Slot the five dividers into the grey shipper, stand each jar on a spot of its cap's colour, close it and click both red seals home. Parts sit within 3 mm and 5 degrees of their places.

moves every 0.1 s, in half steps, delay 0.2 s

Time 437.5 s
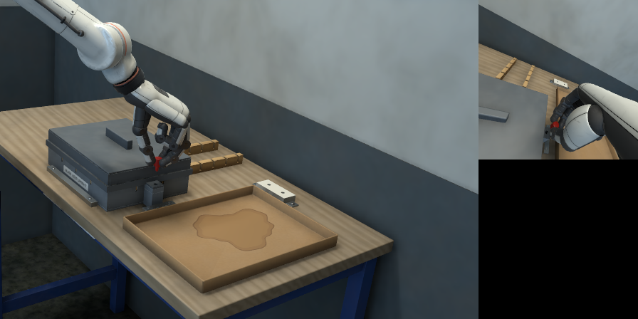C522 R473642591498600508594499535006t521553676i533582678m508578677r486561580l469559572e356530549

R500534497
R500528500
R500522500
R499520498
R499518498
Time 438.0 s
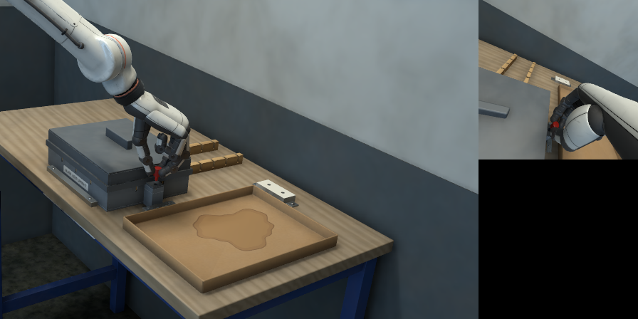C522 R473649591498600508594499535006t521553676i533582678m508578677r486561580l469559572e361530550

R497516500
R500508500499500498500t501509497i499491497m500498499
Rt501508498i499493498m501500501
Rt502509498i498492498
Rt502512497m500499500
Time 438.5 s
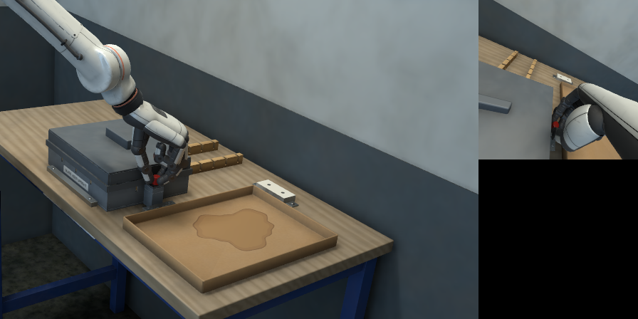C522 R473653591499600507594499535006t520552676i534581677m508577677r486561580l469559572e363530551

R499500498t503516495i498490496m499496498
R499506498t504526490i497485494m499492495
R502512499t505528489i497484493m500491495
R502518499t505529489i496483493
R502522499m500496499
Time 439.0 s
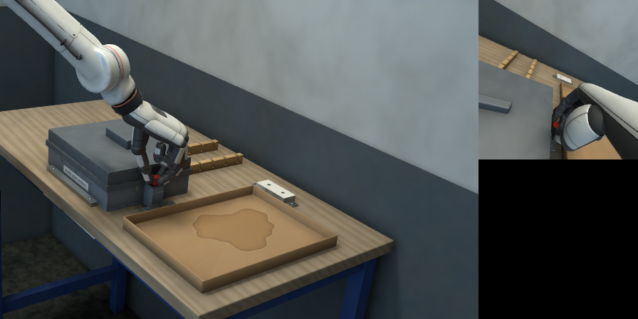C522 R473653591499600507594498535002t519553676i534581677m508573675r486561580l469559572e363530551

R500526500t505530488i497486495m499493497
R500526500
R500526500
hold
R501526502
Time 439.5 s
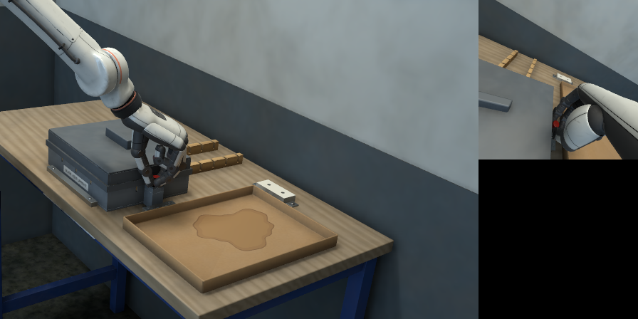C522 R473654591500600508594498535000t518554675i535581677m508567673r486561580l469559572e364530551

hold
R501524502
R501516502
R501508502
R501500502
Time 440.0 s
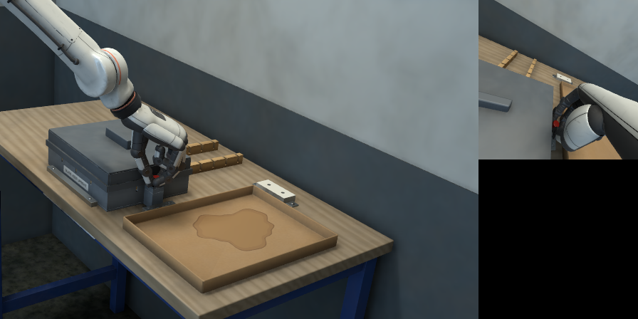C522 R473654591500600508594498535000t518554675i535581677m508567673r486561580l469559572e364530551

R503494500
R503494500
hold
Ri495484495
hold
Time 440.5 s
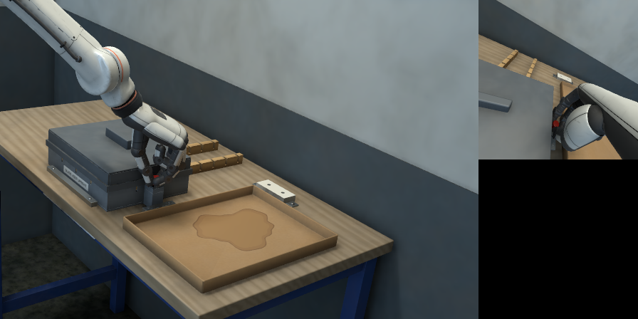C522 R473654591499600507594499535000t517555675i534582678m508567673r486561580l469559572e363530551

Rt505522493i497488496
Rt502507498i500496498m500499500
Rt501499500i501500499m500501500
Ri500501499m500502500
Rt501499499i500502500m500503500
Rt501499499i500503500m500504500
Rt501499499i500503500m500504500
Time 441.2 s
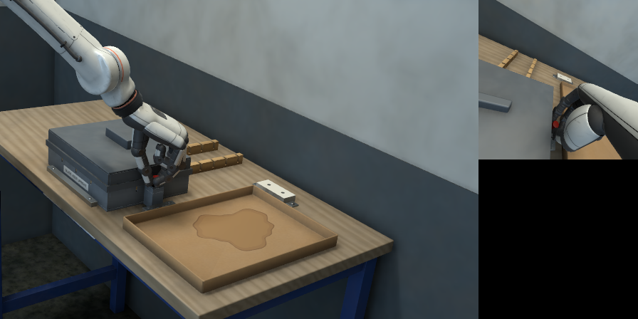C522 R473654591499600507594499535003t517551676i535583678m508568672r486561580l469559572e363530551

Rt501499500i500501500m500504501
Ri500499500
Ri500498500m500502501
Rm500500501
Rm500499500
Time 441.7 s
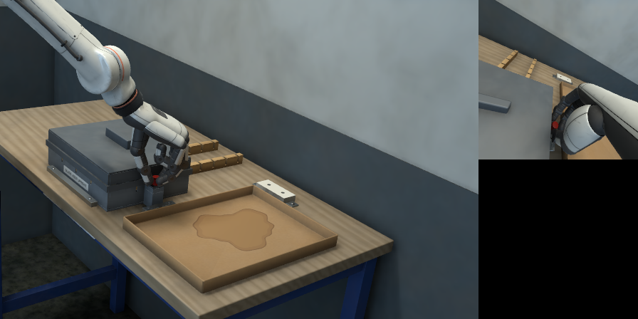C522 R473653591499600507594499535008t518549675i535584678m508573673r486561580l469559572e363530551

hold
R499496498
R498476501
R500452500r501500500l499500500
R498432497t500501500
R496422491t501497500i499503500m501509502r500496504l500498505
R493420478t502491501i499509501m501518504r500496506l501498504
